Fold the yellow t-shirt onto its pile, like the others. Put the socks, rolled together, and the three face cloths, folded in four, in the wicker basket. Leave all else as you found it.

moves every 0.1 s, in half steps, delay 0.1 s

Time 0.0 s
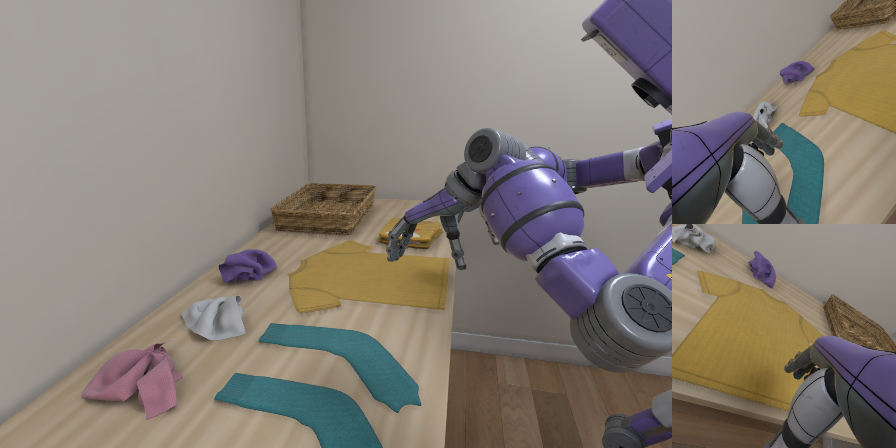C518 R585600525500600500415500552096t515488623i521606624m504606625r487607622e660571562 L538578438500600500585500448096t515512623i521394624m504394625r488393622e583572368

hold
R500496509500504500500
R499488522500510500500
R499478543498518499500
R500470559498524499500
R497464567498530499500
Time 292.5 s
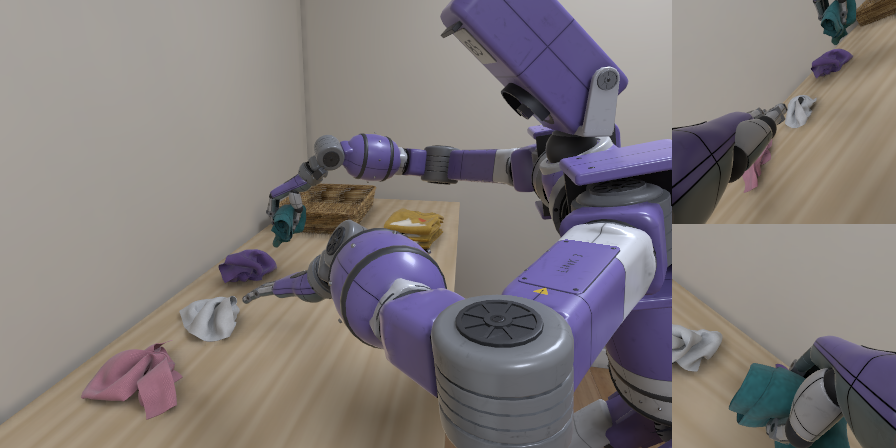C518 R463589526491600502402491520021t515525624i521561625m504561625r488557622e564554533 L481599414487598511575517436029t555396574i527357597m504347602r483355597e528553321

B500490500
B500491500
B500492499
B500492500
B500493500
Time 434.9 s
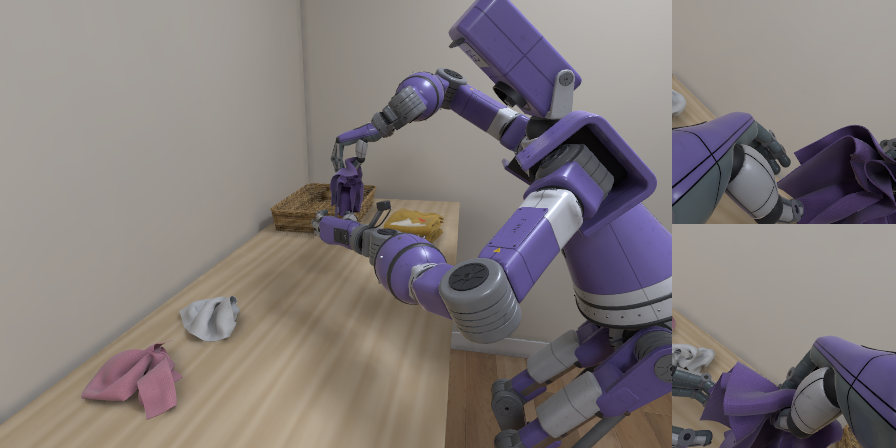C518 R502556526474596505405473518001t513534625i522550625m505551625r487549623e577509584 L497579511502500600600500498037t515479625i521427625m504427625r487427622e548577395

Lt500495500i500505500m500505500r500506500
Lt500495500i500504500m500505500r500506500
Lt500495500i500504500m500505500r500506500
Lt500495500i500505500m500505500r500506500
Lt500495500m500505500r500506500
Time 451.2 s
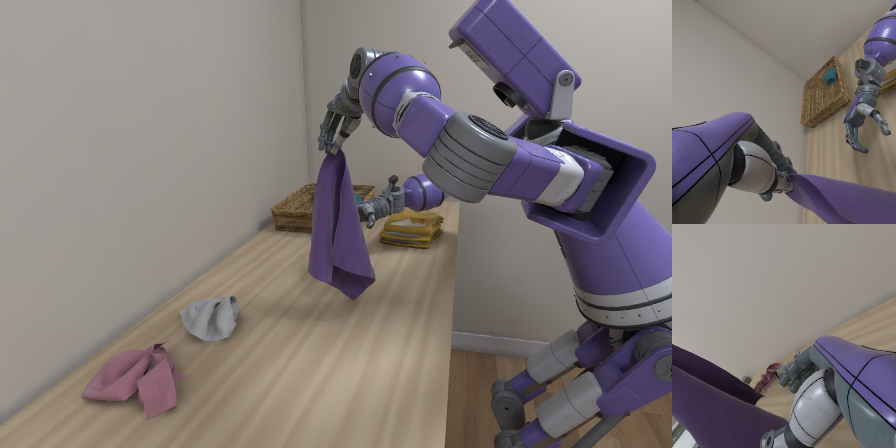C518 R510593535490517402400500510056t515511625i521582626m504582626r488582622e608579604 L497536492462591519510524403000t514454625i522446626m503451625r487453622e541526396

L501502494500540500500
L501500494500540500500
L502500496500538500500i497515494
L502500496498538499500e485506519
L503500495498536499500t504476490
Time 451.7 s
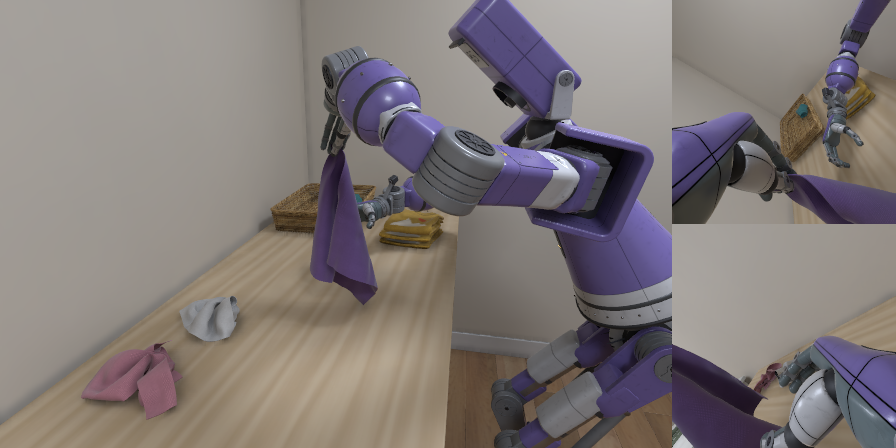C518 R510593535490517402400500510056t515511625i521582626m504582626r488582622e608579604 L498536491471591531476524406000t513454625i521446626m503451625r487453622e539531398

L502500496500530500500
L502502496500522500500
L501500498500512500500
hold
hold
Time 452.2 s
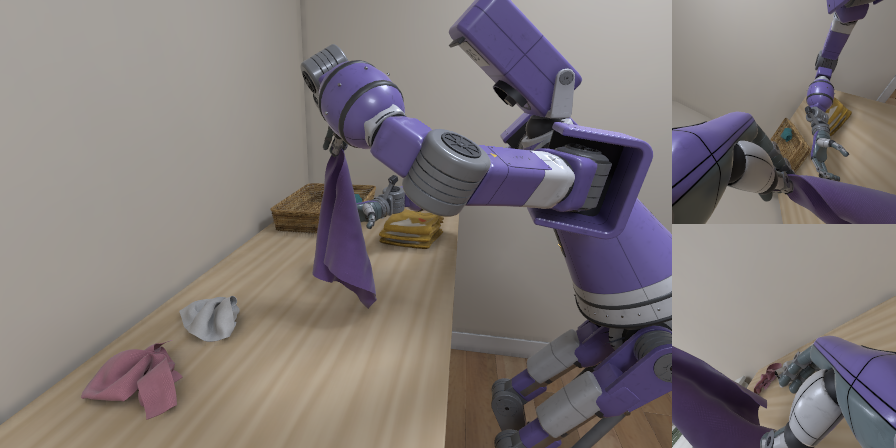C518 R510593535491517402400500510056t515511625i521582626m504582626r488582622e608578604 L499536490478591536458524413000t513454625i520446626m503450625r487453622e536532402

hold
hold
hold
hold
hold
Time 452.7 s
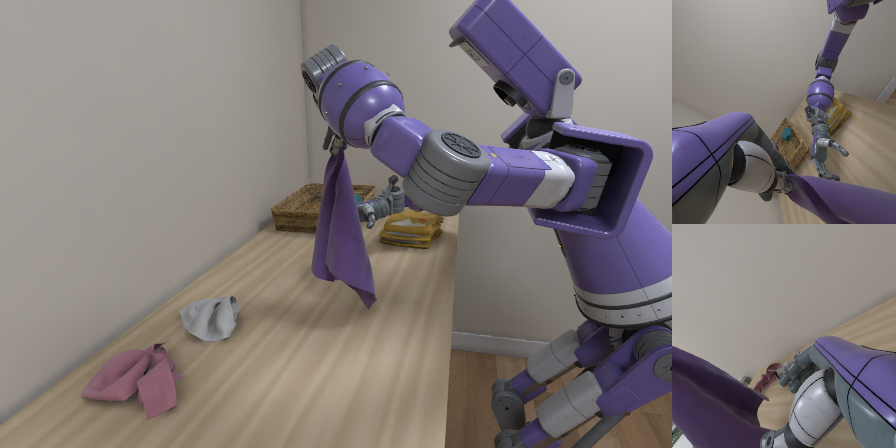C518 R510593535491517402400500510056t515511625i521582626m504582626r488582622e608578604 L499536490478591536458524413000t513454625i520446626m503450625r487453622e536532402

hold
hold
hold
hold
hold
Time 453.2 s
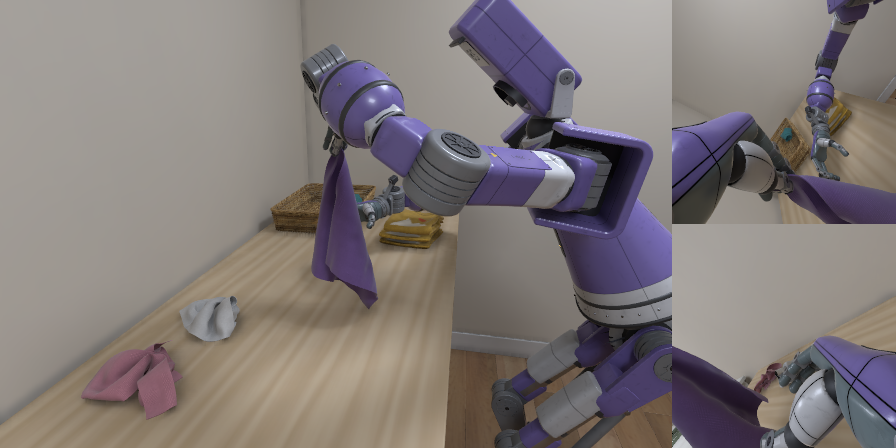C518 R510593535491517402400500510056t515511625i521582626m504582626r488582622e608578604 L499536490478591536458524413000t513454625i520446626m503450625r487453622e536532402

hold
hold
hold
hold
hold
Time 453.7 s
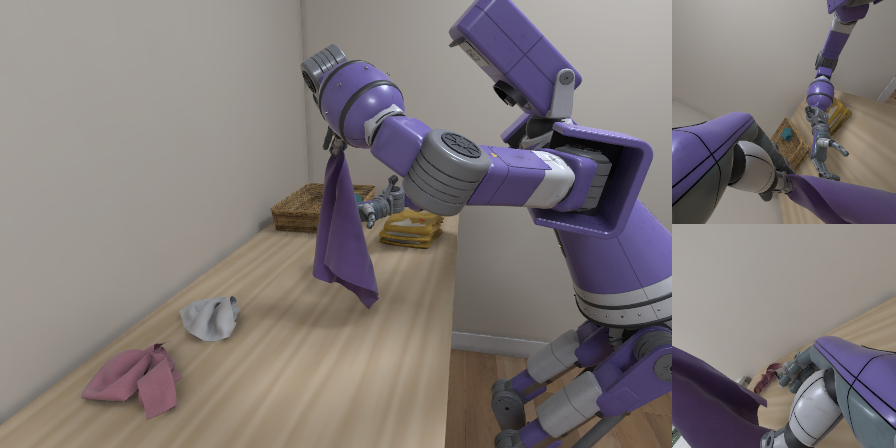C518 R510593535491517402400500510056t515511625i521582626m504582626r488582622e608578604 L499536490478591536458524413000t513454625i520446626m503450625r487453622e536532402

hold
hold
hold
hold
hold
hold
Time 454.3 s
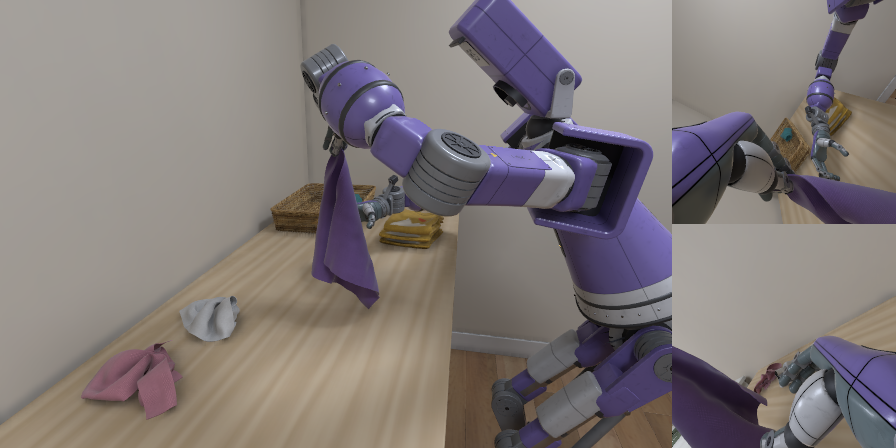C518 R510593535491517402400500510056t515511625i521582626m504582626r488582622e608578604 L499536490478591536458524413000t513454625i520446626m503450625r487453622e536532402

hold
hold
hold
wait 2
R500500496500506500500
R496502491500514500500
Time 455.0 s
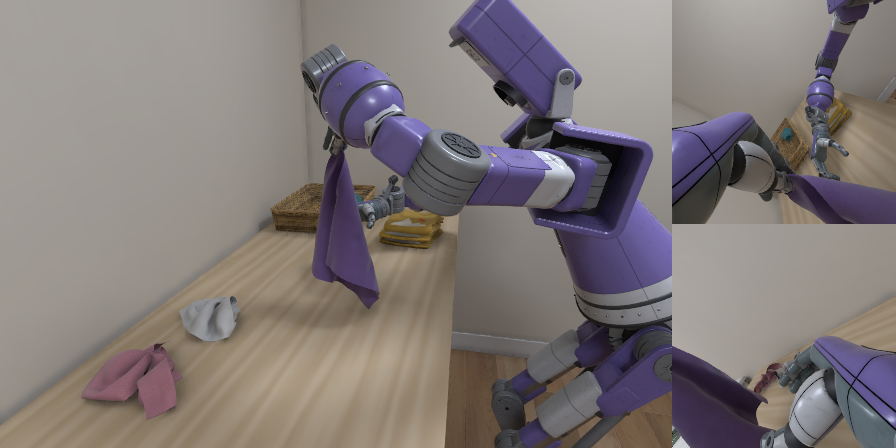C518 R509593535490517402400500510056t515511625i521582626m504582626r488582622e608578604 L499536490478591536458524413000t513454625i520446626m503450625r487453622e536532402

R493504483500522500500
R492504477497526501500
R489504474497530501500
R488506473497530501500e477482504
R486504472497530501500e465480501
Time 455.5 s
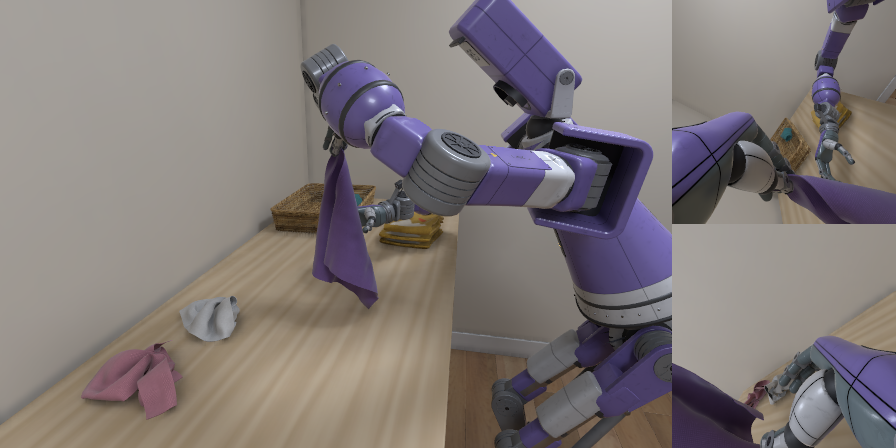C518 R507594530469516406405500531055t515511625i521582626m504582626r488582622e608578604 L499536490478591536458524413000t513454625i520446626m503450625r487453622e536532402

R483506468497530501500 Le503494499
R480508462500530500500
R476510457500530500500
R471510452500526500500
R468510450500520500500
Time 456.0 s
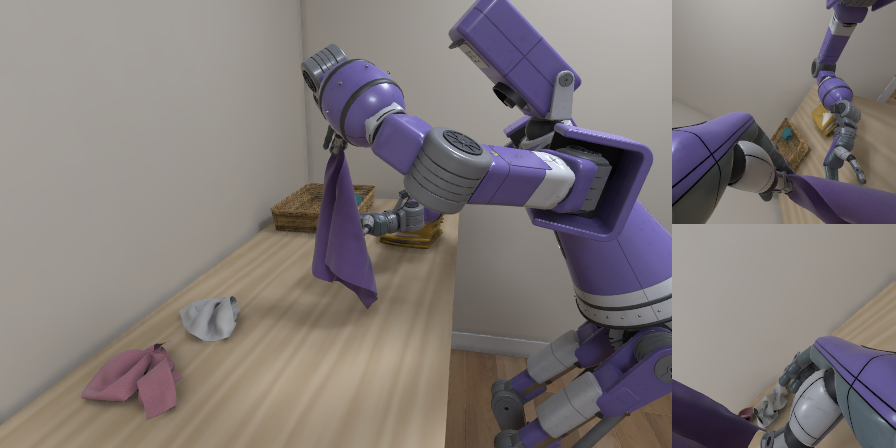C518 R500596520446514417416500555055t515511625i521582626m504582626r488582622e597577601 L499536490478591536458524413000t513454625i520446626m503450625r487453622e536531402

R468510450500512500500
R468510450
R464508453
R463506455
R470506463
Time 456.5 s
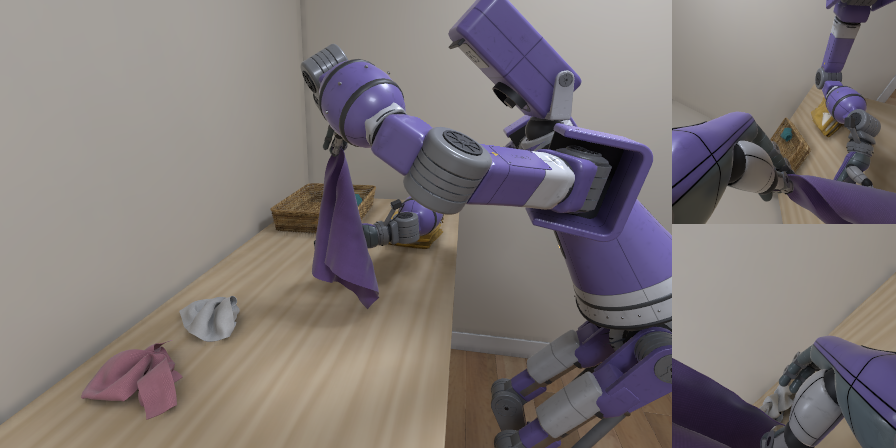C518 R491598508440514421421500561055t515511625i521582626m504582626r488582622e584584590 L499536490478591536458524413000t513454625i520446626m503450625r487453622e536531402

R480504473
R489502487
hold
hold
hold
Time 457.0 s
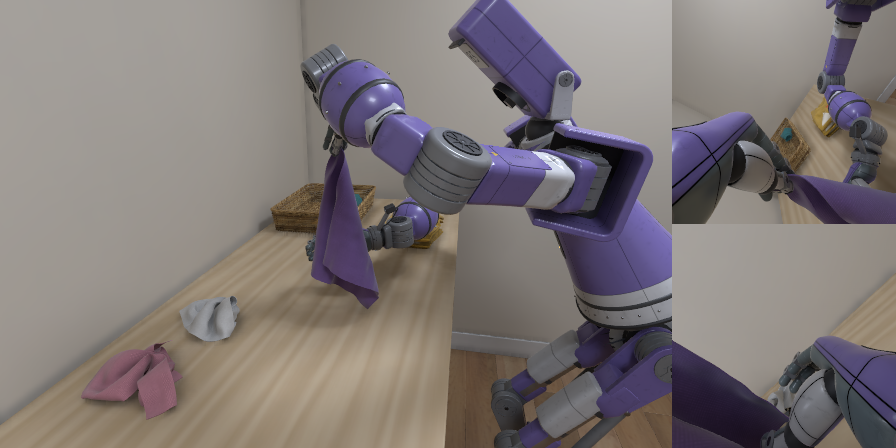C518 R488599503440514421421500561055t515511625i521582626m504582626r488582622e580585584 L499536490478591536458524413000t513454625i520446626m503450625r487453622e536531402

hold
hold
Rt500502500i500498500m500498500r500498500
Rt500505500i500495500m500495500r500495500
Rm500495500
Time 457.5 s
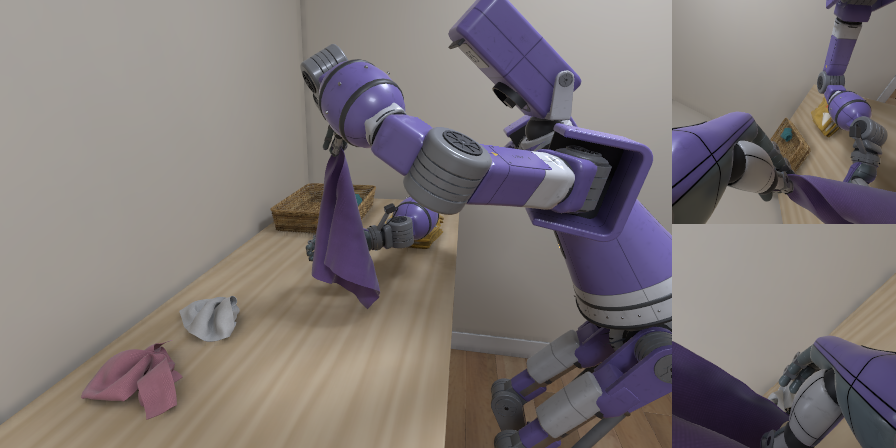C518 R488599503440514421421500561054t515512625i521581626m504581626r488581622e580585584 L499536490478591536458524413000t513454625i520446626m503450625r487453622e536532402

Rt500505500i500495500m500494500r500495500
Rt500504500i500494500m500494500r500495500
Rt500504500i500494500m500494500r500495500
Rt500504500i500494500m500494500r500495500
Rt500505500i500494500m500494500r500494500
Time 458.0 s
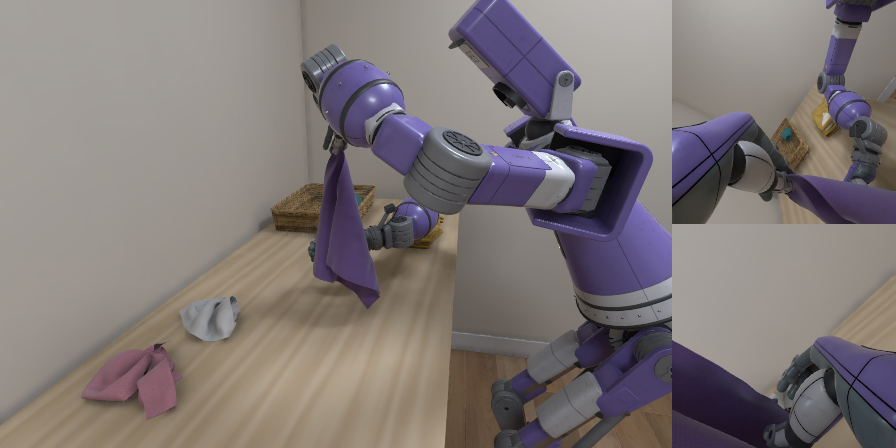C518 R488599503440514421421500561037t515519625i521572626m504571626r488573622e580585584 L499536490478591536458524413000t513454625i520446626m503450625r487453622e536532402

Rt500505500i500494500m500494500r500494500
Rt500505500i500494500m500494500r500494500
Rt500505500i500494500m500494500r500494500
Rt499505500i500494500m500494500r500494500
Rt499506500i500493500m500494500r500494500
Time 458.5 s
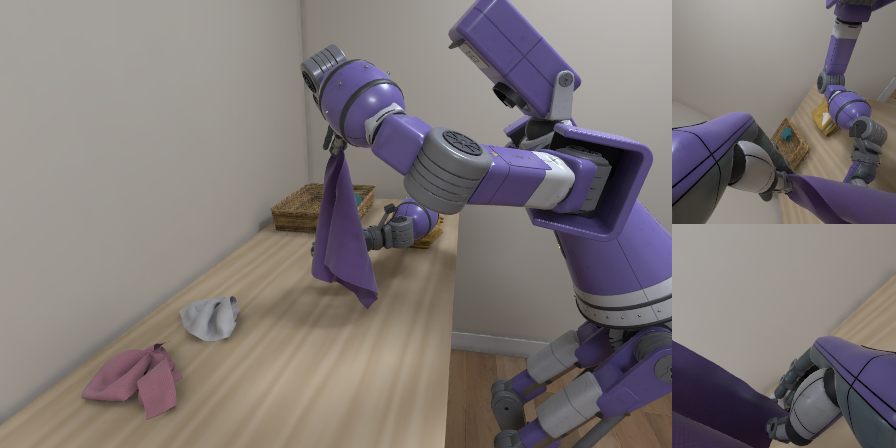C518 R488599503440514421421500561021t516526625i521562626m504562626r488564622e580585584 L499536490478591536458524413000t513454625i520446626m503450625r487453622e536532402

Rt500506500i500493500m500494500r500494500
Rt500506500i500493500m500494500r500494500
Rt500506499i500493499m500494499r500494500
Rt500506499m500495499r500494500
Rt500506500
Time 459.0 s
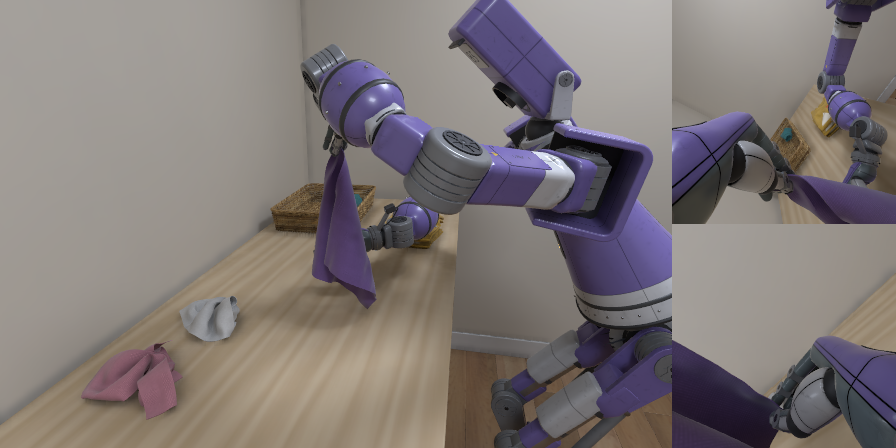C518 R488599503440514421421500561002t515535624i521552626m504553625r488554622e580585584 L499536490478591536458524413000t513454625i520446626m503450625r487453622e536532402

Ri500495499m500495500r500494499
Rt500505500
Rt500508499r500496500
Rt501512497i499494498m501496498
Rt502521493i498490496m501493496
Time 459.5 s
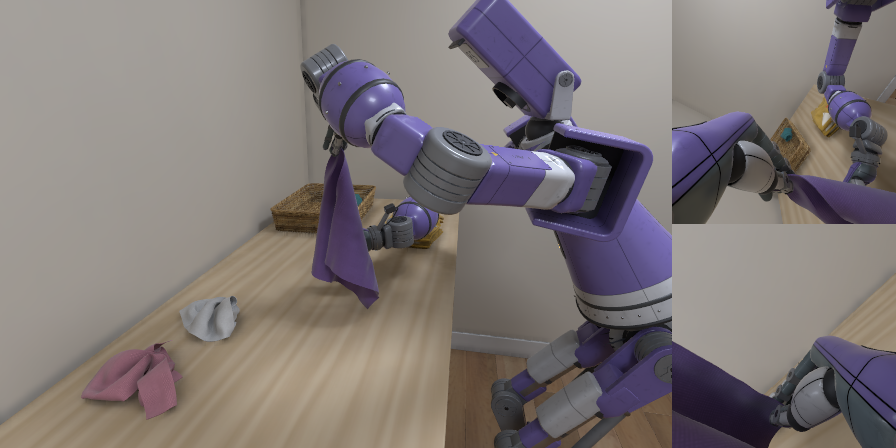C518 R488599503440514421421500561000t515536626i522550626m503551627r488547622e580585584 L499536490478591536458524413000t513454625i520446626m503450625r487453622e536532402

Rt502528489i498485494m501490495
hold
hold
hold
Ri493489495
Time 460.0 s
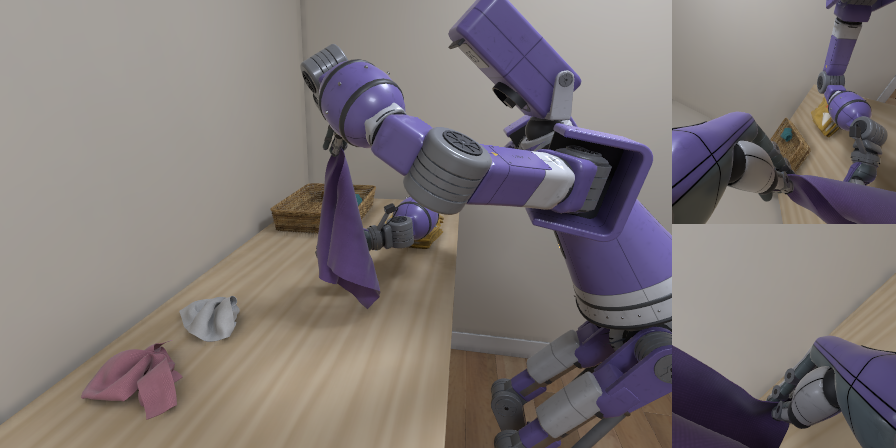C518 R488599503440514421421500561000t515541625i526547625m504548626r488547622e580585584 L499536490478591536458524413000t513454625i520446626m503450625r487453622e536532402

hold
Ri495488494
Ri500486494
hold
hold
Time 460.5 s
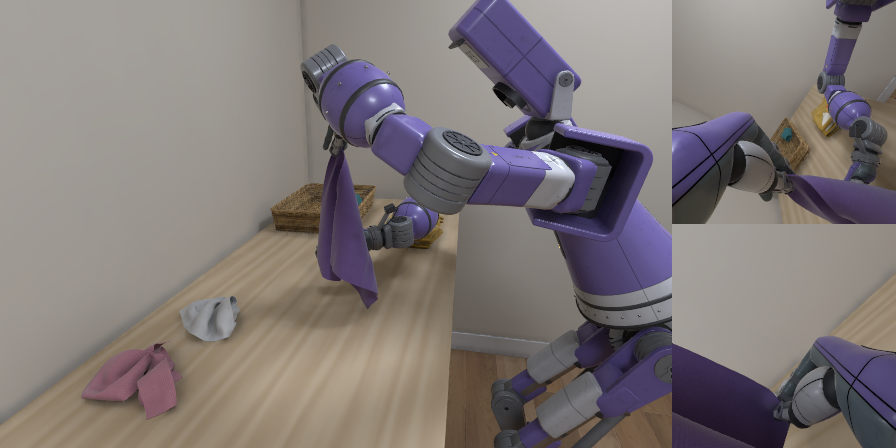C518 R488599503440514421421500561000t513542625i517550625m503548626r488547622e580585584 L499536490478591536458524413000t513454625i520446626m503450625r487453622e536532402

hold
hold
hold
hold
hold
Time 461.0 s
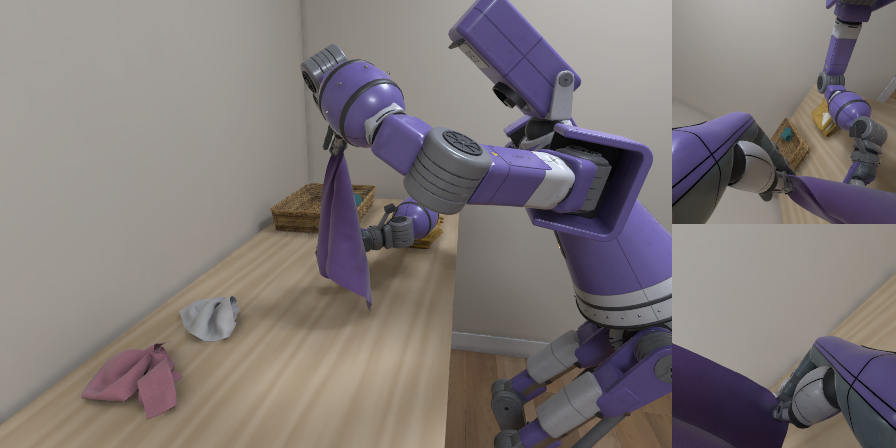C518 R488599503440514421421500561000t513542625i518550625m503548626r488547622e580585584 L499536490478591536458524413000t513454625i520446626m503450625r487453622e536532402

hold
hold
hold
hold
hold
hold
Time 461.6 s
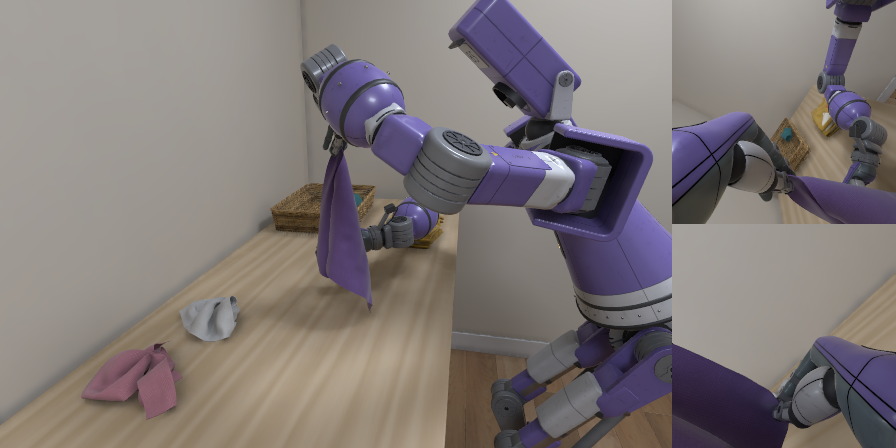C518 R488599503440514421421500561000t513542625i518550625m503548626r488547622e580585584 L499536490478591536458524413000t513454625i520446626m503450625r487453622e536532402

hold
hold
hold
hold
hold
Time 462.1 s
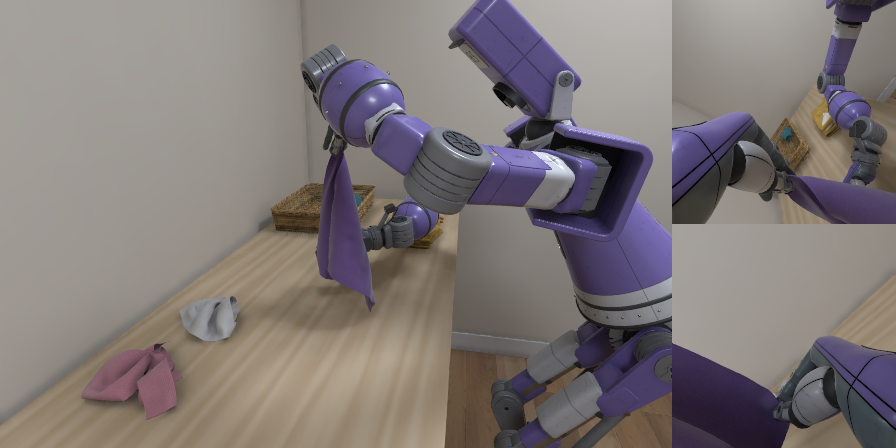C518 R488599503440514421421500561000t513542625i518550625m503548626r488547622e580585584 L499536490478591536458524413000t513454625i520446626m503450625r487453622e536532402

hold
hold
hold
hold
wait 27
R501496507499494502500 L502498501501500498500
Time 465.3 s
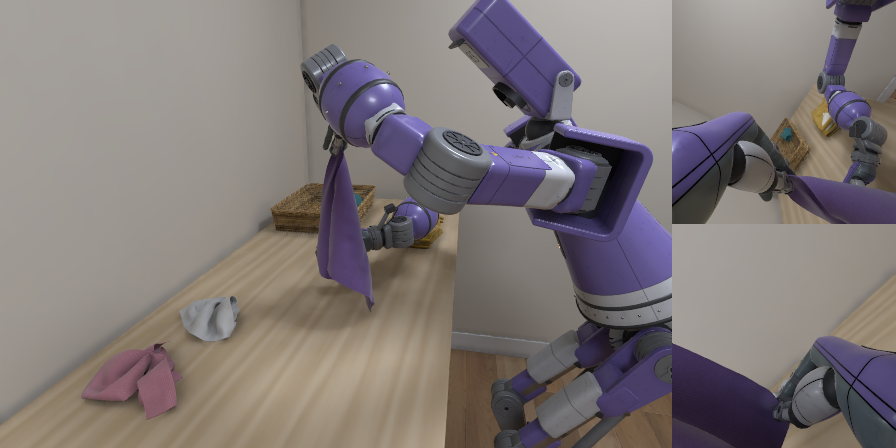C518 R488599503440514421421500561000t513542625i518550625m503548626r488547622e580585584 L499536490478591536458524413000t513454625i520446626m503450625r487453622e536532402

R501490514499488502500 L502494501504498497500
R500482525500480500500 L502492501506494497500
R503478529500472500500 L502490501507492495500
R502478533500468500500 L503492499508492493500
R503480531500468500500e515464531 L504494500507494495500
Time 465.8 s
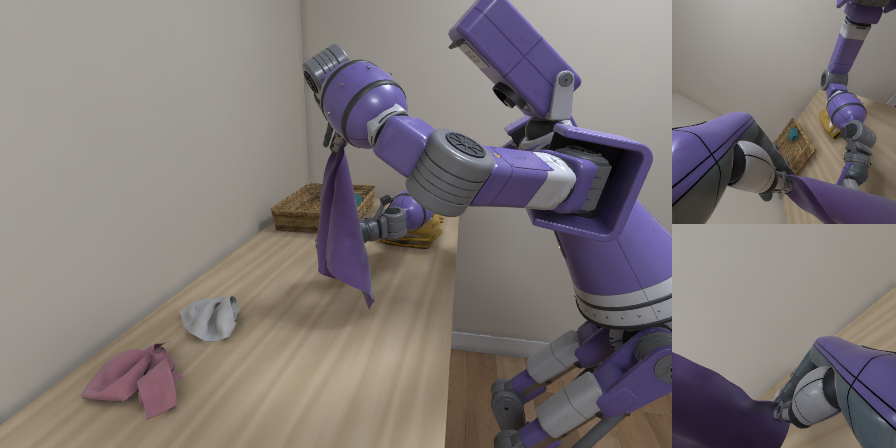C518 R488595508453514413412500547000t513542625i518550625m503548626r488547622e582581590 L499535490479590539463529412000t513454625i520446626m503450625r487453622e536532401

R501478532500468500500e512470525 L504496497507494495500
R501480528503468499500 L500496496507494495500
R500482530503468499500 L501500494506494494500
R502480530504468497500 L501500494505494496500
R503478536507468499500 L500502491506494497500
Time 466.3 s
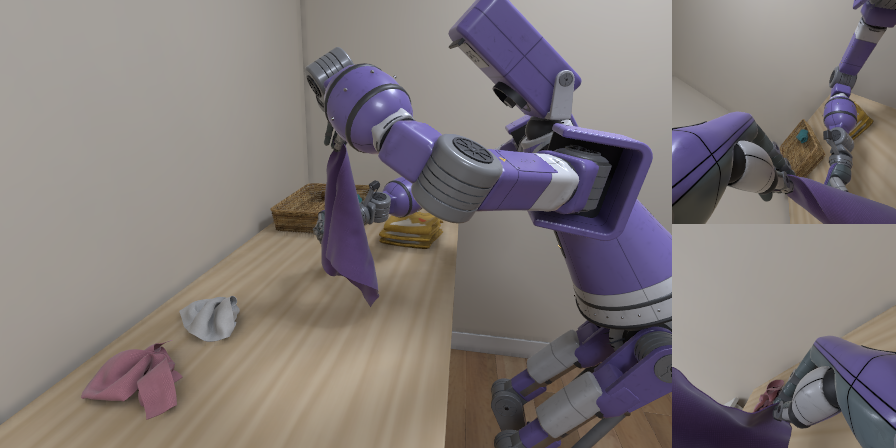C518 R490590515480515403402500520000t513542625i518551625m503548626r488547622e586576595 L500534489481588543469536412000t513454625i520446626m503450625r487453622e538533398

R502472538511470501500 L501502489507494495500
R504468539513472501500 L501508485507492495500
R506462542516472500500 L501512482507492495500
R510456549521476500500 L497520480508492493500
R511450551522482501500 L495526479508492493500
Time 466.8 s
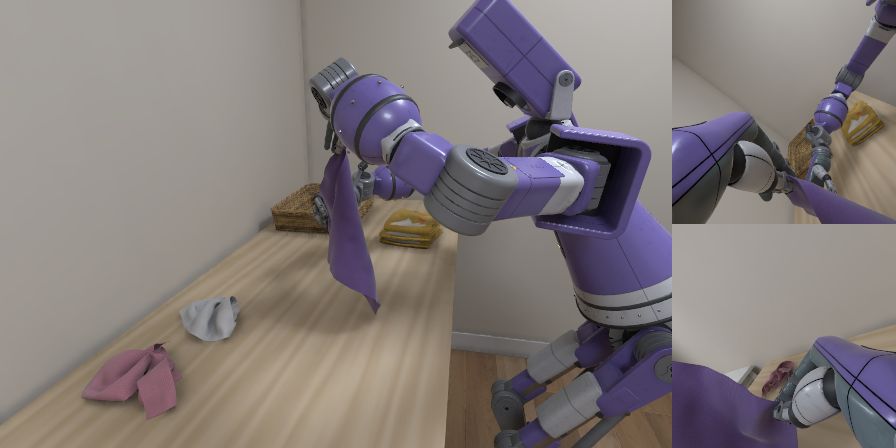C518 R492583526505526404400500495000t513542625i518551625m503548626r488547622e585571596 L500536486482586547477543413000t513454625i520446626m503451625r487453622e541536393

R512442552524488502500 L494538478508492493500
R515438547527494505500 L494546481507494495500
R515434543528500506500 L493552483507494495500
R517434536529502509500 L495554488507494495500
R517434527529504509500 L494556494507492495500
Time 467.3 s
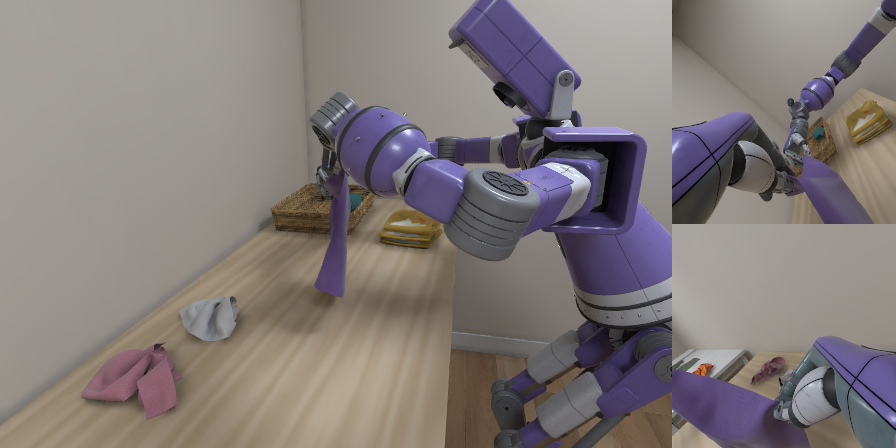C518 R496568539509548413401498488000t513542624i518551626m503548626r488547622e586557602 L498547481483584552485550415000t513455625i520446626m503451625r487453622e547543387

R518436517529508509500 L496554503506494494500e514516487
R517440511529512509500 L496552507506494494500e508512493
R516442509529512509500 L494552511505494496500
R514448503528512506500 L492550514506494497500
R513454501527514505500 L493546517506494497500
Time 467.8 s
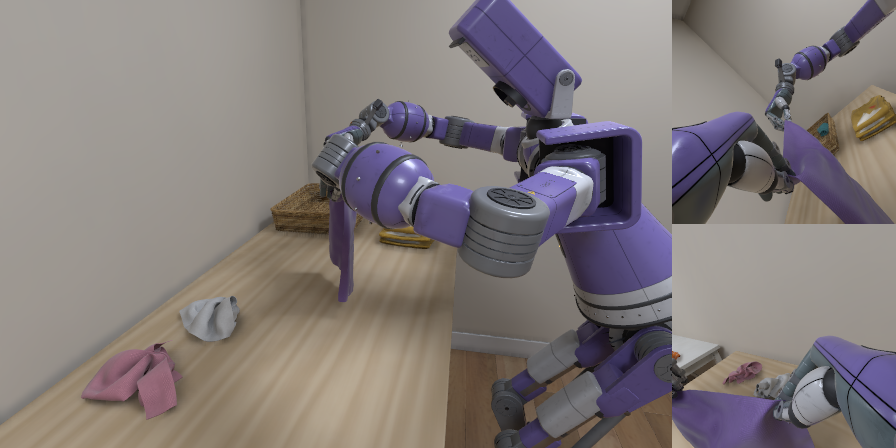C518 R500553543498569428400492496000t513542624i518551626m503548626r488547622e592542606 L497560483484581556492555417000t513454625i520446626m503451625r487453622e550547384

R511460497527514505500 L495540518505494496500
R512462495528514506500 L497538519505494496500
R511468492528514504500e504452493 L496534520506494497500
R511470492528516504500 L496532523506494497500
R511472492528516504500 L498530524505494496500
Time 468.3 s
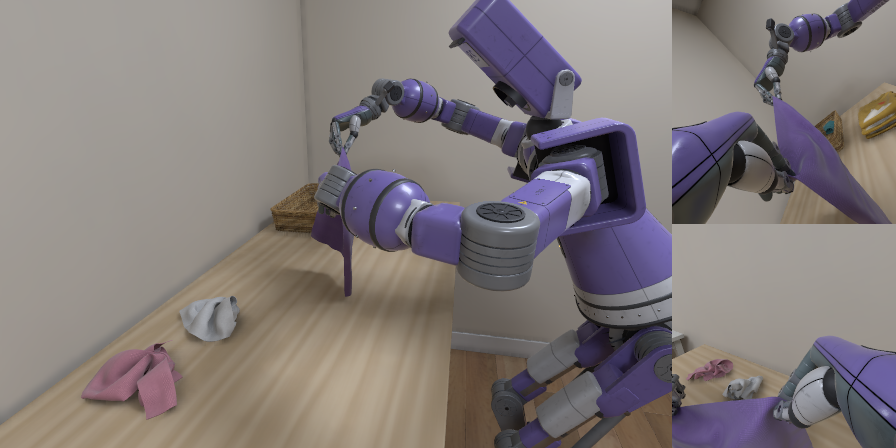C518 R502544543486584448401488507000t513542624i518551626m503548626r488547622e594530606 L496570488484579559498560420000t513454625i520446626m503451625r487453622e549552385

R510476494528514504500 L500528525505494496500
R508480493529512502500 L502528526506494497500
R508484493529512502500 L501526523506494497500
R508486493529514502500 L500522521505494496500e493508508
R508486493529514502500 L501522523505494496500e493508508
